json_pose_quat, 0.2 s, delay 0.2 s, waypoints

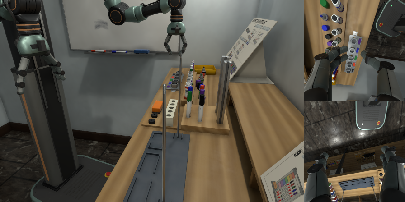R 243 -238 998, 0 0 -100, 0 100 0, 126, tips 0 -75 146, 12 74 147, -12 74 147. L 494 350 1004, -1 -1 -100, -94 -33 1, 30, tips 0 24 146, 12 -23 147, -12 -23 147. Base. Camera 829 -650 1201, -39 82 -41, 91 42 -2
{"right": {"position": [0.243, -0.238, 0.998], "rotation": [0.001, 0.000, -1.000, 0.002], "gripper": 0.126, "thumb": [0.000, -0.075, 0.146], "index": [0.012, 0.074, 0.147], "middle": [-0.012, 0.074, 0.147]}, "left": {"position": [0.494, 0.350, 1.004], "rotation": [0.004, 0.815, -0.579, -0.001], "gripper": 0.030, "thumb": [0.000, 0.024, 0.146], "index": [0.012, -0.023, 0.147], "middle": [-0.012, -0.023, 0.147]}, "base": [0.000, 0.000, 0.000]}

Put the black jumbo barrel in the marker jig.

{"right": {"position": [0.243, -0.240, 0.998], "rotation": [0.000, 0.000, -1.000, 0.000]}, "left": {"position": [0.493, 0.348, 1.005], "rotation": [0.000, 0.817, -0.577, 0.000], "gripper": 0.031}, "base": [0.015, 0.064, -0.114]}
